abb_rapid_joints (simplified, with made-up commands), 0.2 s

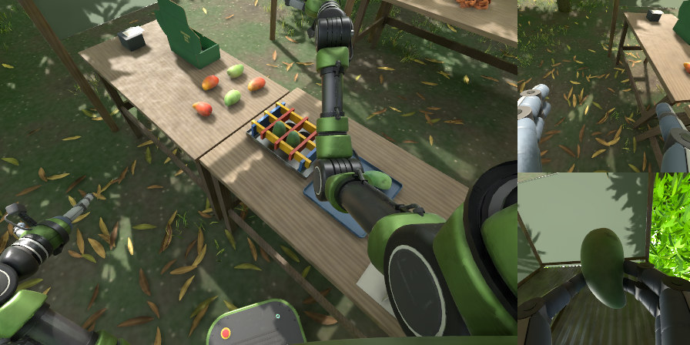R joints 13 41 89 -9 -37 -76, 863 -334 564, 93 36 11, -37 93 5, 39, tips 0 -28 145, 12 29 146, -12 26 146. L joints 41 -10 141 56 -91 69, 471 385 298, 77 28 -57, 34 -94 0, 126, tips 0 75 145, 12 -74 147, -12 -74 147. Torso joints 719. Base. Head -16 57. Camera 102 -19 862, 52 -15 -84, -27 -96 0
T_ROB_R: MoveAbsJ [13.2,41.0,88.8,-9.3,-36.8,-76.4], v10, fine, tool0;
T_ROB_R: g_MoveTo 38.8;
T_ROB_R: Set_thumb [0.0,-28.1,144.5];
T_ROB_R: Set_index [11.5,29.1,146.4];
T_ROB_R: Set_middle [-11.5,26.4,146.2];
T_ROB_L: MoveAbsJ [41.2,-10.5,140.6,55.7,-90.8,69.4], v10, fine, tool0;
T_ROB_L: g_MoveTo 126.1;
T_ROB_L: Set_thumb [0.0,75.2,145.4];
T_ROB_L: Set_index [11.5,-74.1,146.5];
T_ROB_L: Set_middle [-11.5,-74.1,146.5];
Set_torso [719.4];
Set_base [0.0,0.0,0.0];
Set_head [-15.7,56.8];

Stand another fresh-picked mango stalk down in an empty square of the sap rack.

T_ROB_R: MoveAbsJ [13.3,41.9,83.8,-9.3,-40.3,-84.9], v300, fine, tool0;
T_ROB_R: g_MoveTo 24.2;
T_ROB_R: Set_thumb [0.0,-2.9,136.3];
T_ROB_R: Set_index [11.5,6.7,139.7];
T_ROB_R: Set_middle [-11.5,6.1,139.6];
Set_base [0.0,0.1,0.0];
